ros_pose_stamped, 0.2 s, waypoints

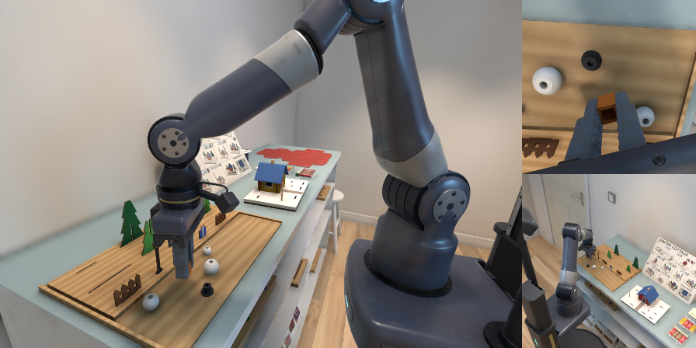R 463 199 67, 0 0 -100, -22 97 0, 16. Base. Camera 244 523 356, 25 -92 -30, -96 -27 3
pose: {position: {x: 0.4632, y: 0.1993, z: 0.0674}, orientation: {x: -0.112, y: 0.994, z: 0.002, w: 0.002}}
gripper: {position: 0.0159}
base: {forward: 0.0000, left: 0.0000, turn_left: 0.000}

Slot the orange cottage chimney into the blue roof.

pose: {position: {x: 0.4613, y: 0.1502, z: 0.0828}, orientation: {x: -0.099, y: 0.995, z: 0.002, w: 0.002}}
gripper: {position: 0.0000}
base: {forward: 0.0001, left: 0.0002, turn_left: 0.000}
